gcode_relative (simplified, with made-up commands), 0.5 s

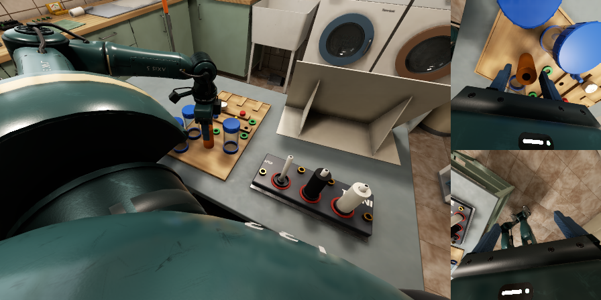R 327 -336 294, 1 -1 -100, -38 -92 1, 110. L 335 449 86, 0 1 -100, 72 70 0, 58. Base. Head 50 49. Camera 80 59 518, 42 50 -76, 76 -65 0

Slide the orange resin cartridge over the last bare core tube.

T2 G91 G1 X-0.2 Y-0.1 Z-2.9 A0.0 B0.0 C0.0 S33.0
